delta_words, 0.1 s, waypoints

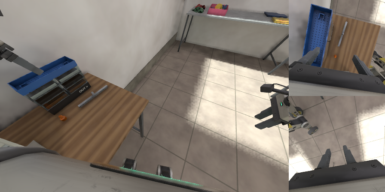R 472 373 160, 0 100 0, 57 0 82, 40. L -428 214 310, 14 96 25, 86 1 -51, 106. Base. Head 10 52. Camera 509, 0 79 62, 100 0 0

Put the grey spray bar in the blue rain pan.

R right 12 down 34 away 22 cw 3 L right 60 up 10 near 70 tipnear 10 tipleft 5 B500500500 E496500
